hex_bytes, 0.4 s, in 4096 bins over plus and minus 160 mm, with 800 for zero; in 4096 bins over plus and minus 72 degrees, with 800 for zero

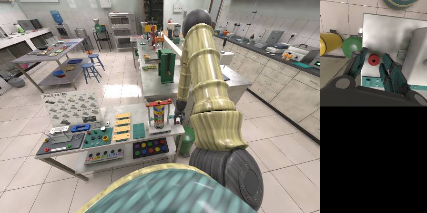R 164 778 606, 0 100 -1, -100 0 0, 44. Base. Head -41 44. Camera 802, 0 69 72, 100 0 0

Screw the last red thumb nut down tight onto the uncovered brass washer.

7FE7FB802800800800FDA800800800800800
